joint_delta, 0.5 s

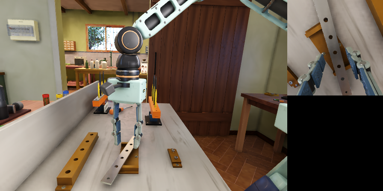R joints 24 47 36 94 -34 50 -58, 563 11 60, 0 0 -100, 99 -11 0, 48. Torso joints 347. Base. Camera 457 424 293, 14 -97 -22, -99 -15 3

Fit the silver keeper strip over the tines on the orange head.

R491521485501488477509500 B500500500
